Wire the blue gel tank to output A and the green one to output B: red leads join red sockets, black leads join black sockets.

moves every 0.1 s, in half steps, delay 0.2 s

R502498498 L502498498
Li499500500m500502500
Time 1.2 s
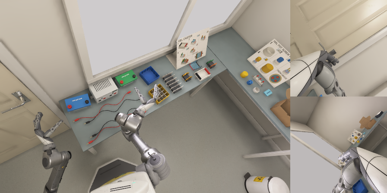C563 R538704361481497598598500519104t509490633i525612635m507613635r489613631e526792311 L404741318528490595596504472103t509510633i525388635m507387635r489387631e405808201

Li497500500m499521498r499511501
Li494500500m498547484r499545493
Li493500500m500557458r500563468
Lm501540455r501552444
Lm502516469r502523451
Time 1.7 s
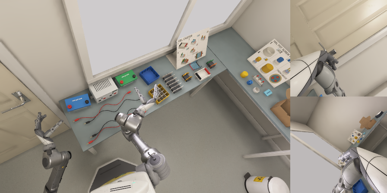C563 R538704361481497598598500519104t509490633i525612635m507613635r489613631e525792312 L404741317528490595596504472087t509510633i520388635m505426625r487420629e405808201

Lm501504488
Lm500501493r500499492
Lm500500495
Ri499500500m500498500
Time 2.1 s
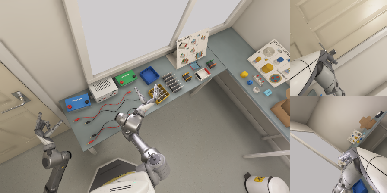C563 R538704361481497598598500519104t509490633i525612635m507613635r489613631e525792312 L404741317528490595596504472072t509510633i517389635m507453585r489457573e405808201

Ri497500500m499479498r500489501
Ri494500500m498453484r499455493
Ri493500499m500443458r499437468
Rm501460455r500448443
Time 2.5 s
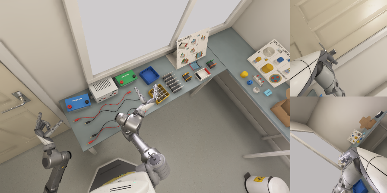C563 R538704361481497598598500519099t509490633i523612635m506598634r489605632e525792312 L404741317528490595596504472072t509510633i517389635m507453581r489456572e405808201

Rm502484469r500478451
Rm501496488r501496478
Rm500499493r501500493
Rm500500495r501500497
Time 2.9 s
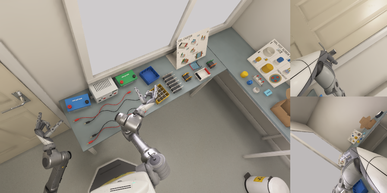C563 R538704361481497598598500519074t509490633i517612634m506547586r488543575e525792312 L404741317528490595596504472072t509510633i517389635m507453581r489456572e405808201

hold
hold
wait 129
R502494498 L502492498
R502482498e502486498 L502482498e500484502
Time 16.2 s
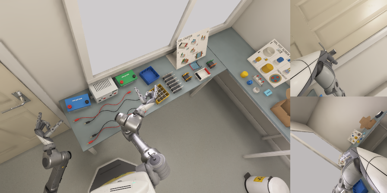C563 R538704361481497598598500519074t509490633i517612634m507547581r489543572e525792312 L404741317528490595596504472072t509510633i517389635m507453581r489456572e405808201

R502468498e502470496 L502466498e502466500
R502454498e500456498 L502452498e500454502
R502444496e495448507 L502444498e493452509
R502448498e495450506 L502448500e495454507
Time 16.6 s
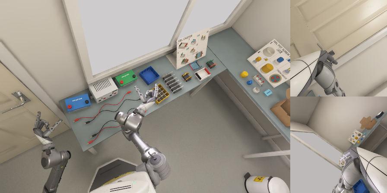C563 R538699361481497598598500519074t509490633i517612634m507547581r489543572e525789312 L404736317528490595596504472072t509510633i517389635m507453581r489456572e405804201

R502452500e498454502 L500452500e498456504
R502456498e502460498 L502456498e500458500
R502458496e504462496 L502456496e502458500
R502458498e502462496 L502458498e502458500
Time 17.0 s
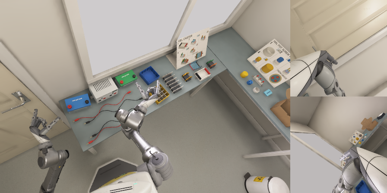C563 R538689361481497598598500519074t509490633i517612634m507547581r489543572e524778313 L404725318528490595596504472072t509510633i517389635m507453581r489456572e404795202

R502456498e500460498 L502456498e500458502
R502458498e502460498 L502458498e500458500
R502460498e505464494 L502460498e502460498
R504470498e510474487 L502470498e509462493
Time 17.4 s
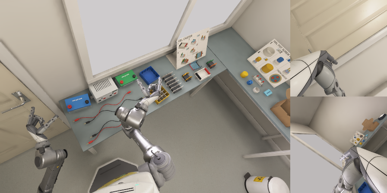C563 R538680361481497598598500519074t509490633i517612634m507547581r489543572e524769313 L404717317528490595596504472072t509510633i517389635m507453581r489456572e404786202

R504484498e509488489 L502482498e507478495
hold
hold
hold
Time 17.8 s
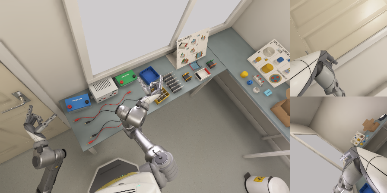C563 R538675361481497598598500519074t509490633i517612634m507547581r489543572e526763311 L404712317528490595596504472072t509510633i517389635m507453581r489456572e405779200

hold
hold
B500499500
B499492502
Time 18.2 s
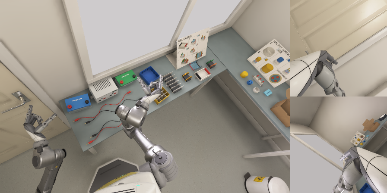C563 R538675361481497598598500519074t509490633i517612634m507547581r489543572e526763311 L404712318528490595596504472072t509510633i517389635m507453581r489456572e405779201

R502498498 B497480506
B495466510
B493455512
B492445514
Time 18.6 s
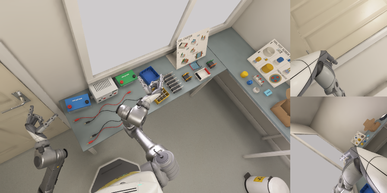C563 R540675362480497598598499520074t509490633i517612634m507547581r489543572e528763313 L407712318527490596596504473072t509510633i517389635m507453581r489456572e408779201

B491439516
B491436518
B491435518
B492436518
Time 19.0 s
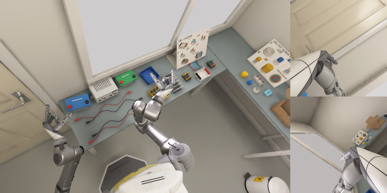C563 R557675371476497597597500524074t509490633i517612634m507547581r489543572e545763320 L426712321523490597597505477072t509510633i517389635m507453581r489456572e430779204

B492441516
B493449514
L498500498 B494458511
B496470508
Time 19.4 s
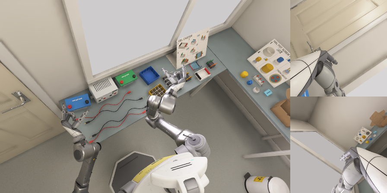C563 R574675382471497596596500529074t509490633i517612634m507547581r489543572e564763330 L445712325518490598598505482072t509510633i517389635m507453581r489456572e455779208

B497483505
hold
hold
hold
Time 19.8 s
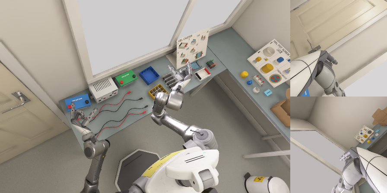C563 R581676387469497595595500531074t509490633i517612634m507547581r489543572e574763336 L454712327516490598599505485072t509510633i517389635m507453581r489456572e468779211

hold
hold
hold
hold
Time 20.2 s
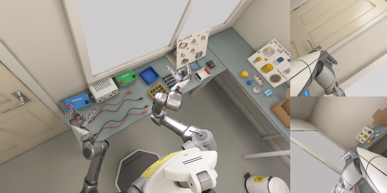C563 R580675386469497595595500531074t509490633i517612634m507547581r489543572e574763336 L452712327516490598599504484072t509510633i517389635m507453581r489456572e468779211

hold
hold
hold
hold
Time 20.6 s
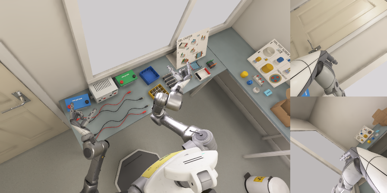C563 R580675386469497595595500531074t509490633i517612634m507547581r489543572e574763336 L453712327516490598599504484072t509510633i517389635m507453581r489456572e468779211

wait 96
R503512506494492497500t500503501i499495502 L513512510496504504500t500497501i499501501
R504526519489482493500t501506501i500490502 L526528523489506505500t501494501i499505501
R506542531483472488500t502509501i500487501 L542546541483510508500t502491501i500508501
R507554541480464486500t502510500i500489500e540522499 L552558552479514510500t502490500i500509500e486492517
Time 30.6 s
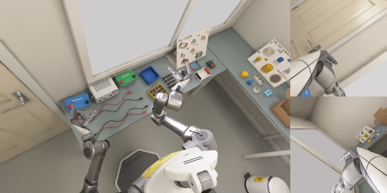C563 R580677387465500594594499535071t509491633i516610635m507547581r489543572e574763335 L454714328518492598598505483070t509509633i516390635m507453581r489456572e468779211

R507564547474458483500t502509499i500491499e538520498 L561570561477516511500t501491500i500510500e479488522
R506570549472454481500t502509500i500491500e499508490 L565576566474518513500t502491500i500510500
R504572549472454481500t502509500i500490500e496500496 L567578568472520513500t502491500i500510500
R502572549472454481500t502510500i500490500e532502516 L565578568472520513500t502490500i500510500
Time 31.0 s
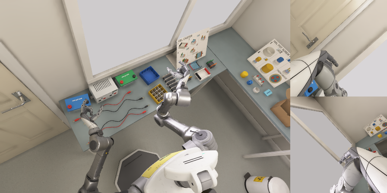C563 R580690396443519580581497559050t511504634i516594635m507547581r489543572e581767335 L466728340527509596596509472052t511496634i516403636m507453581r489456572e466778214

R506572549472454481500t502511500i500490500e593508535 L567578568472520515500t502491500i500510500
R513574548470452480500t502510500i500490500e629512537 L571578569470520515500t502491500i500511500
R519576542470452478500t502508500i500489500e615506529 L570578571470518513500t501492500i500511500
R522578537470452478500t501507500i500489500e590498523 L568578570470518513500t501493500i500511500
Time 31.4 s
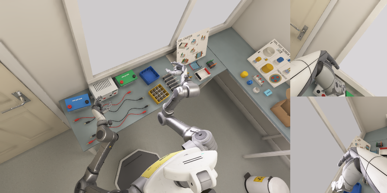C563 R579706405425542551557502582031t513517634i516581636m507547581r489543572e588769337 L479746354538530588590511458033t513484634i516416636m507453581r489456572e463775223

R523580531472452481500t501508500i500495500e605498518 L565580568472518513500t501492500i500506500
R525580525472452481500t502509501i500496500e636494512 L564578570472520515500t501491500i500506500
R536584516472454481500t500503500i500494499m500500499r500500499e657486504 L568578570472520515500t500498500i500506499
R545586507472454481500t501514496i503482494m500500497r500500497e657474496 L568576570472518513500t501487497i502519495m500500497r500500498
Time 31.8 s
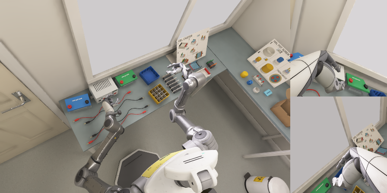C563 R582724412421560513526514595016t515527634i517571636m507547580r489543572e610769342 L494764368544550574583509444018t514475634i516427636m507453580r489456572e462772238

R546586501472456481500t500501500i499501500m500501500r500501500e650462493 L567578568472518513500t500499500i500501500m500499500r501500500
R540576499476460483500t500505499i500499500m500500501e631450497 L563574568472518513500t500499500i500498501m500500501
R532562498479468488500t500512496i501492497m500500498r500500498e601450500 L556570559477514511500t500502501i499491502r500500501
R523544497485478490500t499498501i499505501m500500501r500499501e568458502 L545564547481512508500
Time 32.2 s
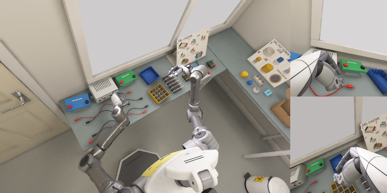C563 R591742412432569475498532595005t516534633i517563634m507547579r489544570e642765342 L508781383548567556573505432006t516467634i517437634m507453579r489456571e465766256

R512522497493488495500m500500501e536476502 L533554530487508507500
Rr500500502 L520542518494504503500
R500498496 L509524507
hold
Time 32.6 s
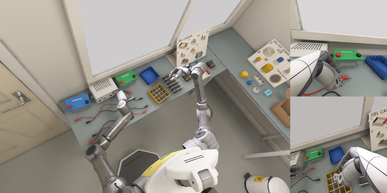C563 R596751412441570459487541590008t516534634i517567635m507547580r489543571e657756342 L517795392547577544568501426010t515468634i517431635m507453581r489456571e472762269

L498498496500500500500
hold
hold
hold
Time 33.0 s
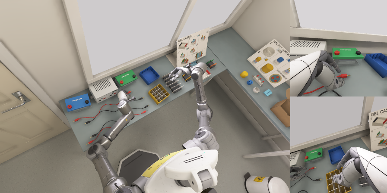C563 R596750411441570460487541590010t515532634i516568635m507547580r489543572e658756341 L518797392547577543567500426010t515468634i517431635m507453581r489456571e474762271

R498496496
L498496496
R498496496
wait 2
L501508510
L499518524500498500500
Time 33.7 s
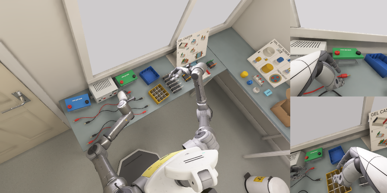C563 R596750411441570460487541590010t515532634i516568635m507547580r489543572e658757341 L518797392547577543567500426010t515468634i517431635m507453581r489456571e474762270

L500526534
L502530534
L501528524
R498496496 L503526512
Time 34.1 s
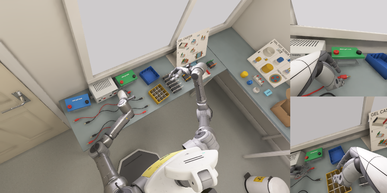C563 R595750411441570460487541590010t515532634i516569635m507547580r489543572e658757341 L518800397547577543568500427010t515468634i517431635m507453581r489456571e477762274

L504522504
L504518500
L502510498
hold
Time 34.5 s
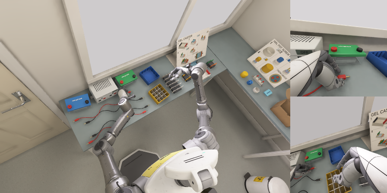C563 R595750411441570460487541590010t515532634i516569635m507547580r489543572e658757341 L519806401547577543568500427010t515468634i517431635m507453581r489456571e483762276

hold
hold
L498498498t500498500i500503500
L498496498t500496500i500505500
hold
